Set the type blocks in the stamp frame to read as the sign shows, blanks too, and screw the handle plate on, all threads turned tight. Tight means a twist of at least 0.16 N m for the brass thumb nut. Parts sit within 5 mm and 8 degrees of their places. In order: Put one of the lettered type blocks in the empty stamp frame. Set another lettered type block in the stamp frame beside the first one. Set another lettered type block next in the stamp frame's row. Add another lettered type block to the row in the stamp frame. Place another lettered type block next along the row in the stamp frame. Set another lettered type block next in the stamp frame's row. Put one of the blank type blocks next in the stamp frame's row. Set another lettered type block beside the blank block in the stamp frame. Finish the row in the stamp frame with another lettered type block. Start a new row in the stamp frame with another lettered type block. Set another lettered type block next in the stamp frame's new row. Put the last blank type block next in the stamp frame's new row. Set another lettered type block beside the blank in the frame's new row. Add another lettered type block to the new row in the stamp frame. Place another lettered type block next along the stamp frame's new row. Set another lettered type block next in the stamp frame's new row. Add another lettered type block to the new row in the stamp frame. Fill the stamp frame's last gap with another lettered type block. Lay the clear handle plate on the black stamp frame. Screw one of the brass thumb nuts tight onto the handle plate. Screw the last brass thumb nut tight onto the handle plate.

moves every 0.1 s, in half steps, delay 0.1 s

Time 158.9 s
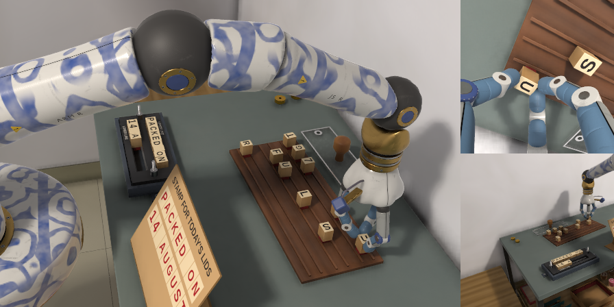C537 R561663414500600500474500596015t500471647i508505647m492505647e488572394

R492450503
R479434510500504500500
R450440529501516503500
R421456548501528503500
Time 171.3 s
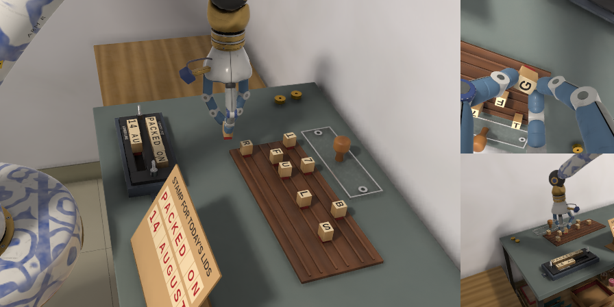C537 R503647473502600494478507597016t500470647i507503647m491504647e460543421

R432500493498424499500
R434498494496426498500
R431498495496426498500
R431500495498424499500
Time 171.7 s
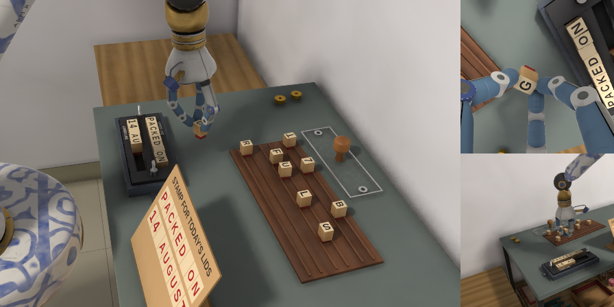C537 R490647472507600494433509573016t500470647i507503647m491504647e454537418

R432500493498424499500
R434502494499426497500
R433504496499426497500
R431508495499428497500
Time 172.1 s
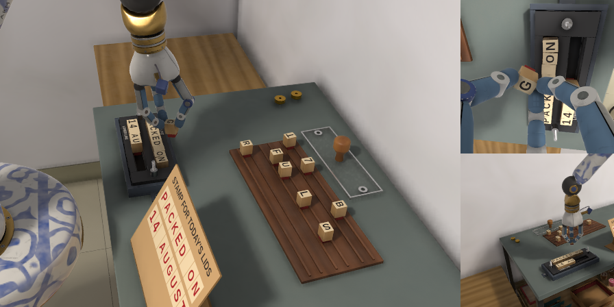C537 R473647471512599498402512517016t500470647i507503647m491504647e448532414

R432526493500438500500
R436542493500454500500
R459544498500476500500
R487534500
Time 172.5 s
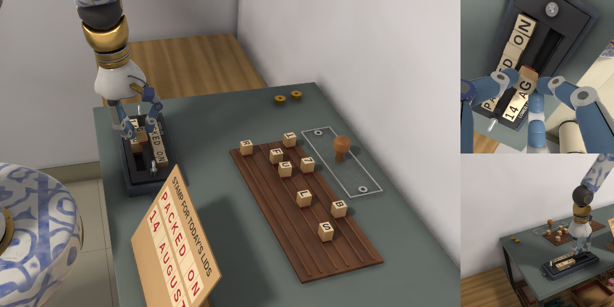C537 R460652470513599503404514477016t500470647i507503647m491504647e444530414

R500520500
hold
hold
hold
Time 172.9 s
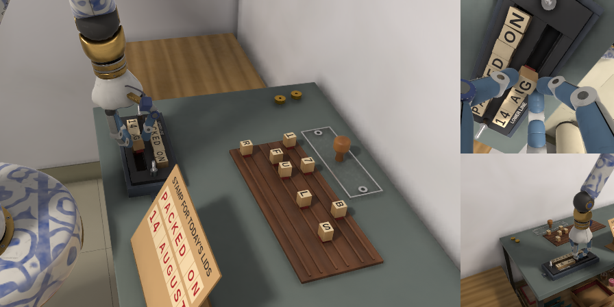C537 R458657470513599503404513474016t500470647i507503647m491504647e446532417

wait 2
R500504500502498501500
R498508499503496504500
R498510499
R499510502501498503500
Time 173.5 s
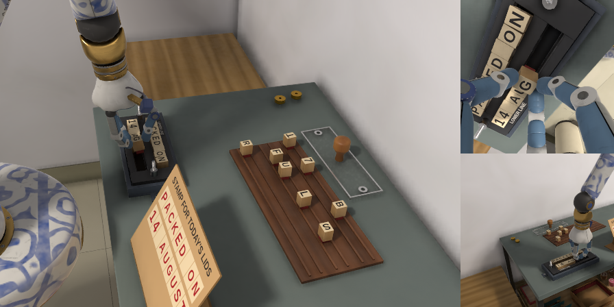C537 R458658470512599504404513473016t500470647i507503647m491504647e447532417

R499510502
R499506502500500500500
hold
R498502499
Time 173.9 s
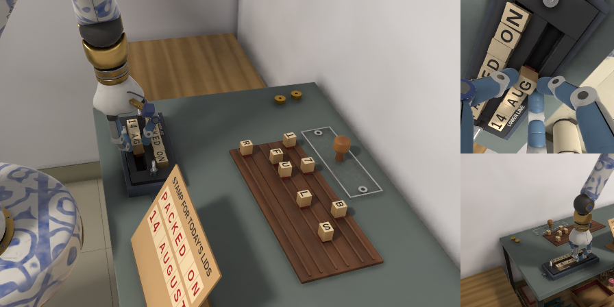C537 R457660471511599505405512473016t500470647i507503647m491504647e448533418

hold
R500504500498500504500
R502504501498500508500
R505506504497500512500
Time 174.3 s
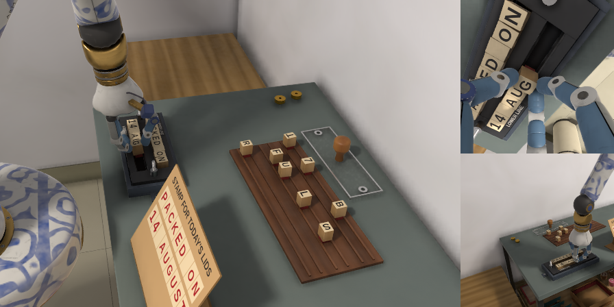C537 R457661471510599504404511473016t500470647i507503647m491504647e449534419

R505506504496500513500
R502506505497500514500
R503504504498500513500
R502502501
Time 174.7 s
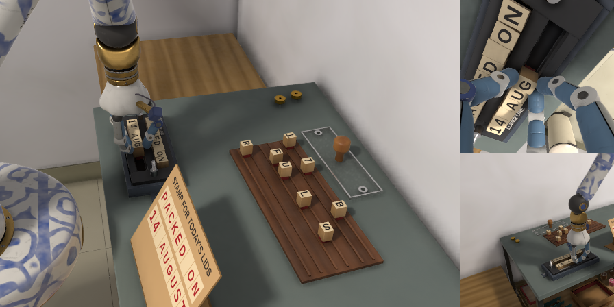C537 R458662471502600502404502472016t500469647i507503647m491504647e456538417

hold
hold
hold
Rt500499500i503501500m497502500
Rt500499500
